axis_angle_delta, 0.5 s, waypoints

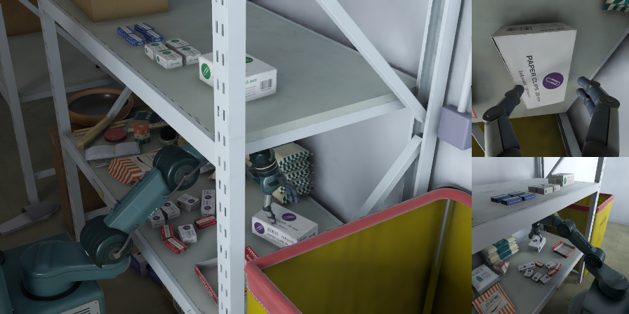R 675 -82 83, 28 -20 -94, 93 30 21, 77, tips 0 -46 123, 10 45 123, -10 45 123. Camera -141 -1221 1050, 44 75 -50, 86 -51 0

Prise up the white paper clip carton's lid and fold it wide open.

position: -1.8 5.3 0.1; rotation: -1.00 0.00 -0.01 23.8; gripper: 7.7; thumb: 0.0 0.0 0.0; index: 0.0 0.0 0.0; middle: 0.0 0.0 0.0
